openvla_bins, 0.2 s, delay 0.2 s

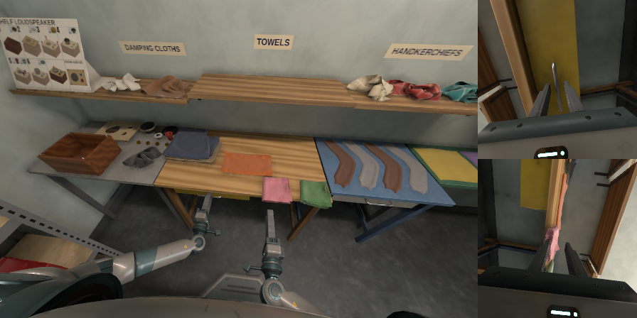R 130 243 680, 10 -66 74, 1 -75 -66, 40. L -162 203 888, 10 -67 73, -1 74 68, 35. Base. Camera 1488, 0 -67 -74

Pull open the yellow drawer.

128 128 128 128 128 128 79 127 131 126 128 128 128 0 128 128 128
